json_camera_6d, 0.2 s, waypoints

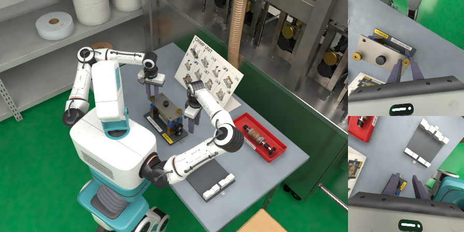R 95 51 1522, 0 64 77, -49 67 -55, 46. L -112 -98 1693, 0 63 77, -95 -23 19, 29. Base. Camera 1422, 0 -64 -77
{"right": {"position": [0.095, 0.051, 1.522], "rotation": [0.871, 0.380, -0.311, -0.491, 0.673, -0.554], "gripper": 0.046}, "left": {"position": [-0.112, -0.098, 1.693], "rotation": [-0.300, 0.738, -0.604, -0.954, -0.233, 0.188], "gripper": 0.029}, "base": [0.000, 0.000, 0.000]}

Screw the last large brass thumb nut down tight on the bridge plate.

{"right": {"position": [0.095, 0.051, 1.522], "rotation": [0.871, 0.380, -0.311, -0.491, 0.673, -0.554], "gripper": 0.046}, "left": {"position": [-0.111, -0.098, 1.693], "rotation": [-0.713, 0.542, -0.445, -0.702, -0.551, 0.452], "gripper": 0.000}, "base": [0.000, 0.000, 0.000]}
